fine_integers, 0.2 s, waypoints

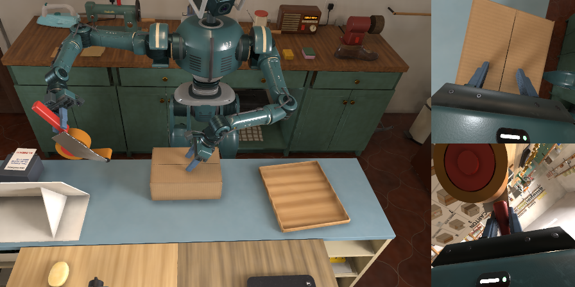R 499 -517 305, 93 21 -32, -1 85 53, 22. L 486 -92 120, 2 -50 -87, -100 -3 0, 59. Base. Camera 1351 -100 1056, -71 9 -69, 6 100 6
49853,-51657,30526,3543,18988,5481,2189,48589,-9150,11953,19563,-19025,5286,5931,0,0,0

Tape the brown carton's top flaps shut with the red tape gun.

49906,-51661,30586,3557,18974,5512,0,48693,-11002,11060,19641,-19107,5233,5886,-73,1420,2
